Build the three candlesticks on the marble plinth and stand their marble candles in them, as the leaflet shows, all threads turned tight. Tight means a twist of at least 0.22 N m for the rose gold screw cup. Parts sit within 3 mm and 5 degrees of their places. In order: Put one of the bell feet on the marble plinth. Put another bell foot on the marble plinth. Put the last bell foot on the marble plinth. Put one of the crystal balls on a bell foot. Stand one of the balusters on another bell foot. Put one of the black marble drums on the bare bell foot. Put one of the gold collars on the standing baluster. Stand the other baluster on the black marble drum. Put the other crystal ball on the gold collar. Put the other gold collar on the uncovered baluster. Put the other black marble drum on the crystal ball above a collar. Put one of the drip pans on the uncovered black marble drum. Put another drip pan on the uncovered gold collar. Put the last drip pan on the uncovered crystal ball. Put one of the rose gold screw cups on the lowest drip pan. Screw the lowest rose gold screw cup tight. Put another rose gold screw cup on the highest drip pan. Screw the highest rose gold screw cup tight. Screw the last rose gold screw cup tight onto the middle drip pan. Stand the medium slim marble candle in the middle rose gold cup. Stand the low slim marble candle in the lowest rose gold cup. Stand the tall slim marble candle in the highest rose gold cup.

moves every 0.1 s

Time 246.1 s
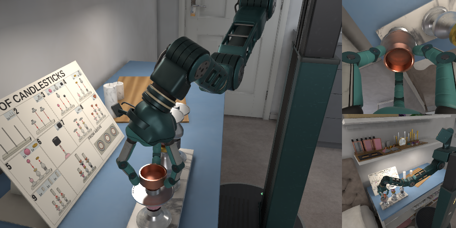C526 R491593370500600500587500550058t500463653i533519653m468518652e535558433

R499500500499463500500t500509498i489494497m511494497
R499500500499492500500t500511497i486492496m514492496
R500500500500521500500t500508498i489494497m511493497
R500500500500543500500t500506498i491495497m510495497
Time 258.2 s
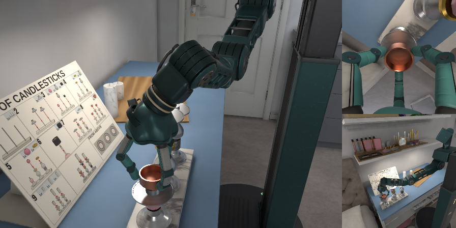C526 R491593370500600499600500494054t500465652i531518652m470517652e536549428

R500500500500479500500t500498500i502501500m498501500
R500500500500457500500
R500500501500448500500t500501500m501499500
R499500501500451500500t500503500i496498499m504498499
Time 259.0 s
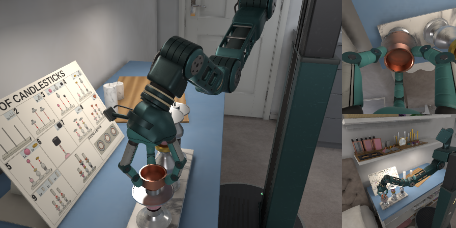C526 R491593370500600500583500556052t500466652i530517652m470517652e534560434

R501500500500551500500t500506498i492496498m509495497
R500500500500549500500t500502499i497499499m503498499
R500499500500538501500t500499500i501500500m499500500
R500499500500509501500t500498500i501501500m499501500
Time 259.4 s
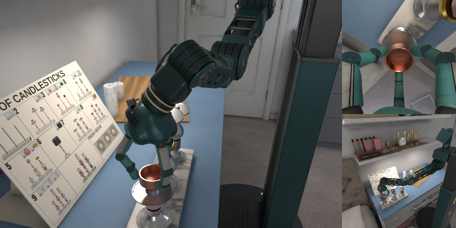C526 R491593370500600500600500494054t500465652i531518652m469518652e535548428

R501500500500479500500t500498500i501501500m498501500
R500500500500458500500t500498500
R500500501500449500500t500499501i501501501m501499501
R499500501500451500500t500503500i496498500m505497500
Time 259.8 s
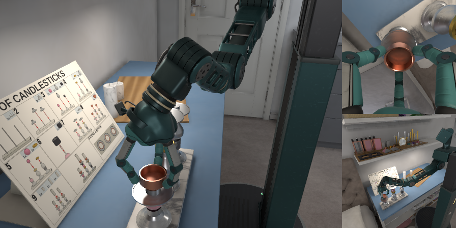C526 R491593370500600500591500542058t500463652i533519652m468519652e535558433

R499500500500460500500t500507499i491495498m510494498
R499500500500477500500t500511497i486492496m513493496
R499500500500491500500
Rt500507498i489494496m510494496
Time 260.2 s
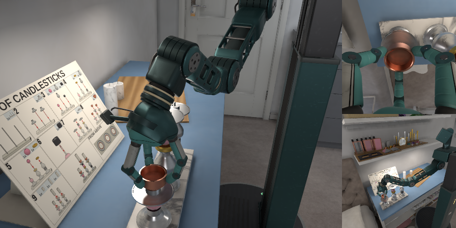C526 R491593370500600500569500572052t500466652i531518652m471517652e533561436

Rt500505499i491495497m509495497
R499499500499503500500t500506499i490494497
R499500501500516500500t500508498i488493496m511494496
R499500501500531500500i487493496m512493496
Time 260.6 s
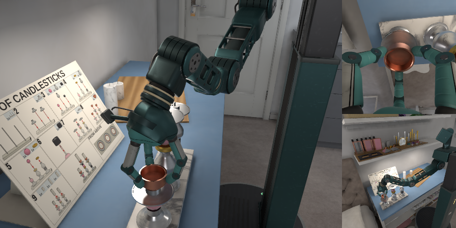C526 R491593370500600500575500567052t500466652i531518652m471517652e533561435

R499500500501544500500i488493496
R500500500500552500500t500506498i491495497m509495497
R500499500500549501500t500502499i497498499m503498499
R500499501500538501500t500499500i501500500m499500500
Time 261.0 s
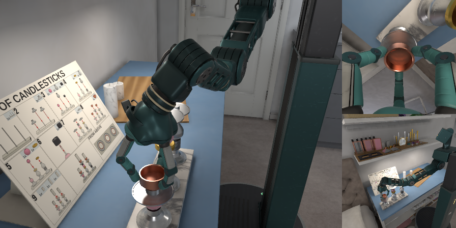C526 R491593370500600500600500506053t500465652i531518652m470517652e536552429

R500499500500509500500t500499500i501501500m499501500
R500500500500479500500t500498500i502501500m499501500
R500501500500458500500t500498500i502501500m498501500
R500500500500449500500t500499500m500500501
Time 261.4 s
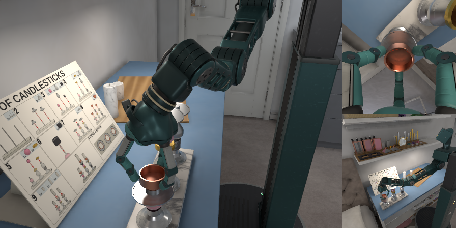C526 R491593370500600500597500523057t500463652i533519652m469518652e535555431

R499499500500451500500t500506499i493496499m507496498
R499499501500462500500t500512497i486492496m515491495
R500500501500492500500t500500501i499500501m501500500
R500500501500521500500t500502500i496498499m506497499
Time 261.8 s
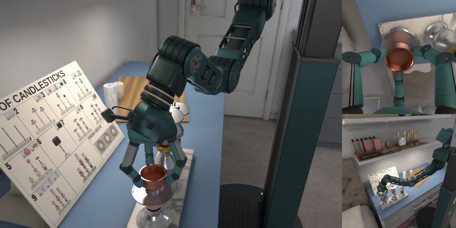C526 R491593370500600500576500565053t500466652i531518652m470517652e533561435

R500500501500542500500t500507498i490494497m512493496
R500500500500552500500m512493496
R499500499500549501500t500503499i497498499m503498499
R499499500500538501500t500499500i502501500m499501500
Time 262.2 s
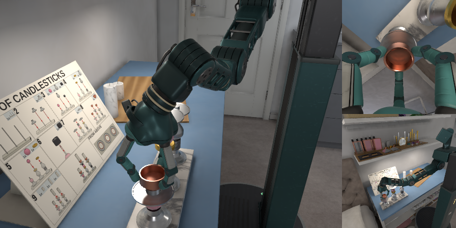C526 R491593370500600500600500506053t500465652i531518652m471517652e536551429

R500499501500509500500t500498500i502501500m497501500
R500500500500479500500t500497500i502501500m498501500
R500501500500457500500t500497500i502501500m498501500
R500500500500449500500t500502500i498499500m502499500
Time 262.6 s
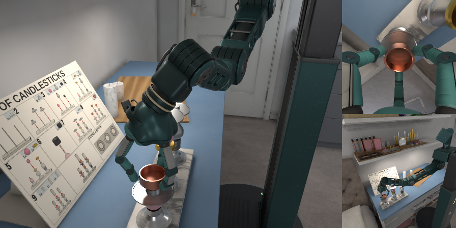C526 R491593370500600500597500524058t500462652i533519652m468518652e535555431

R500499501500451500500i496498500m504498500
R500499501499463500500t500508499i490494498m510494498
R499500500499492500500t500503500i498499500m499500500
R499500500500521500500t500504499i495497499m506497498
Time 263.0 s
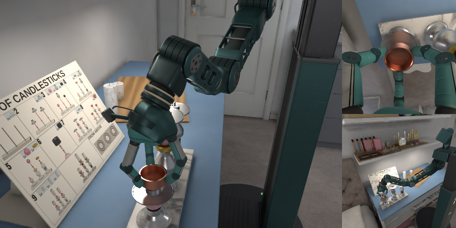C526 R491593370500600500576500565053t500465652i530518652m470518652e533561435

R500500500500542500500t500509497i489494496m513492495
R501501500500552500500t500513495i483490493m520488492
R500500500500550500500t500513496i483490494m518489493
R499499500501541501500m517490494
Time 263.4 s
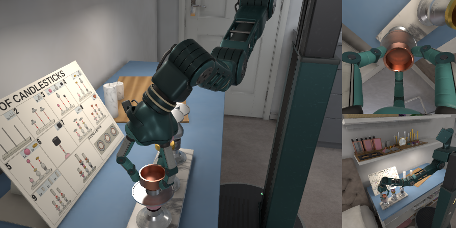C526 R491593370501600499600499507051t500465652i530517651m471516651e536552429

R499499501501524501500
R499499501500510500500
hold
hold
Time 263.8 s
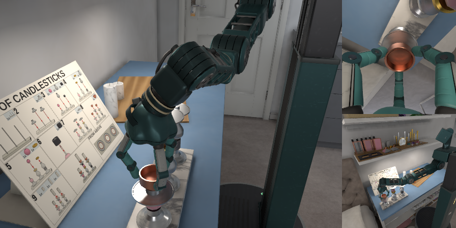C526 R491593370500600500599500486051t500467652i531518652m471517652e535545427

Rt500509498i486492496m513493496
Rt500503499i495497499m504497499
Rt500499500i501500500m499500500
Rt500499500
Rt500498500i502501500m499501500
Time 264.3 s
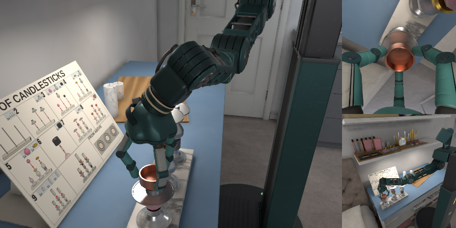C526 R491593370500600500599500486055t500465652i532518652m469518652e535545427

R501500500t500498500i502501500m499501500
Rt500496500i503502500m497502500
Ri502501500
hold
Rt500499500m498501500
Rt500499500
hold
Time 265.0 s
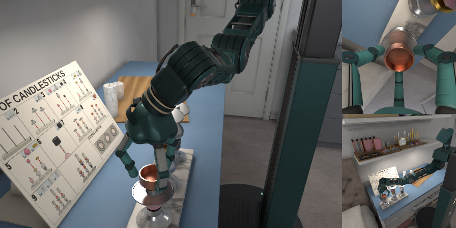C526 R491593370500600500599500485063t500460652i535520652m465520652e535545427

Rt500499500
hold
Ri501500500
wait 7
R500497500e500497500
R500492500e500492500
R500486500e500486500
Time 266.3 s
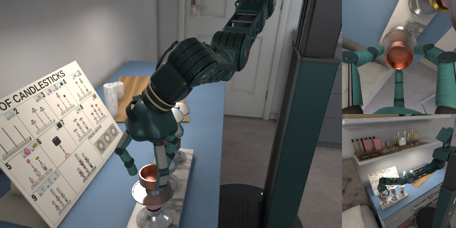C526 R491591370500600500599500485064t500460652i535520652m465520652e535543427

R500482501e500483500
R500479501e500480500
R500476501e500478500
R500473500e500476500
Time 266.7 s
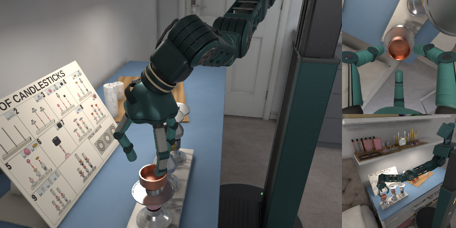C526 R491581370500600500599500485064t500460652i535520652m465520652e535535427

R500475500e500477500
R500477500e500478500
R500480500e500480500
R500482500e500481500
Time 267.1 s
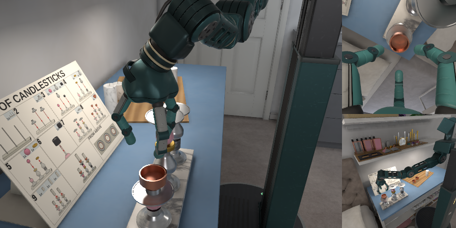C526 R491572370500600500599500485064t500460652i535520652m465520652e535526427

R500482500e501481500
R500481500e501481500
R501481501e500482500
R501479501e500480500
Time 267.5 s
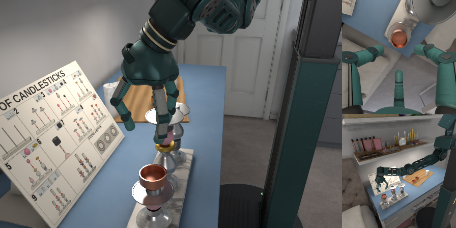C526 R491564370500600500599500485064t500460652i535520652m465520652e535518427

R500479500e500478500
R500480500e500479500
R500479500e500479500
R500479500e500479500
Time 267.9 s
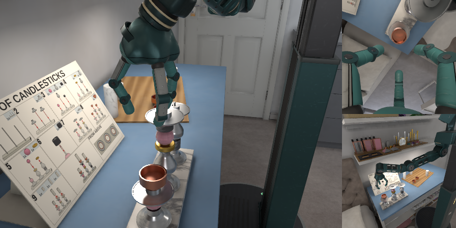C526 R491555370500600500599500485064t500460652i535520652m465520652e535509427

R500479500e500479500
R500479500e500479500
R500479501e500480500
R500479501e500479500
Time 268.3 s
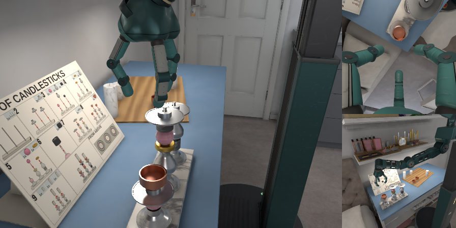C526 R491546370500600500599500485064t500460652i535520652m465520652e535500427

R500478500e500478500
R500479500e500479500
R500479500e500479500
R500479500e500479500
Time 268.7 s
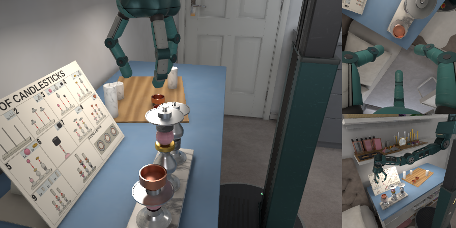C526 R491537370500600500599500485064t500460652i535520652m465520652e535491427

R500480500e500480500
R500481501e500481500
R500480501e500480500
R500480500e500479500
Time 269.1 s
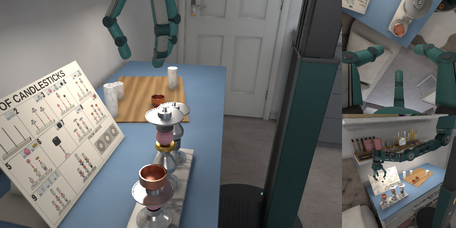C526 R491529370500600500599500485064t500460652i535520652m465520652e535483427

R500482500e500480500
R500486500e501483500
R500491500e500489500
Re500495501
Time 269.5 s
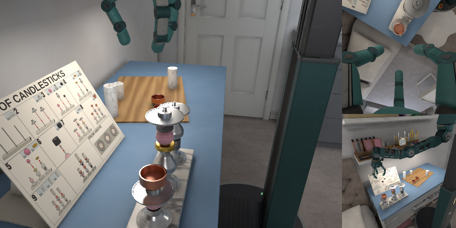C526 R491524370500600500599500485064t500460652i535520652m465520652e535476427

hold
R500499500
hold
hold
R499505513500501500500t500498500i502501500m498501500
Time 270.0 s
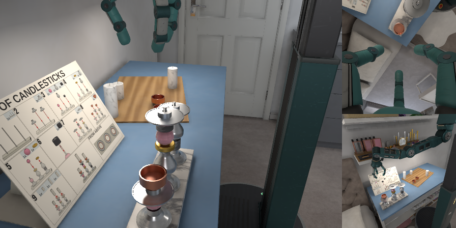C526 R491524370500600500599500485064t500460652i535520652m465520652e535475427

R498511527500503500500
R498518540500504500500m498501500
R497520547500505500500
R497524551501505500500
